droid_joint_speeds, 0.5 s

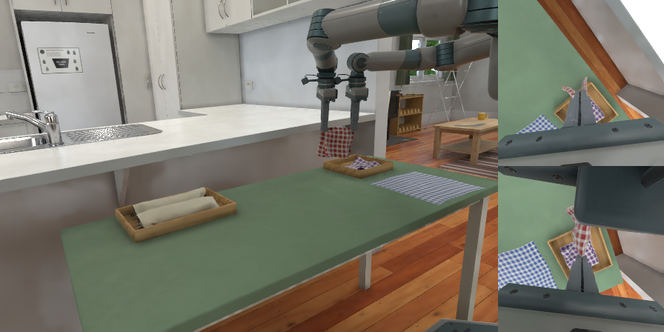R joints 79 22 -84 83 73 -90 2, 695 -106 192, 9 -5 -99, 85 -52 10, 2. L joints 92 5 -110 58 100 -69 -69, 761 -2 194, 10 -5 -99, 85 -52 11, 2. Torso joints 739. Base. Camera -260 1013 413, 82 -51 -25, -54 -84 -5

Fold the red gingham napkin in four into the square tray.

[0.01, 0.13, -0.02, -0.08, -0.05, 0.16, -0.62, 0.99, 0.01, -0.17, -0.09, -0.11, -0.03, 0.10, 0.51, 0.98, -0.001, 0.000, 0.000, 0.000]
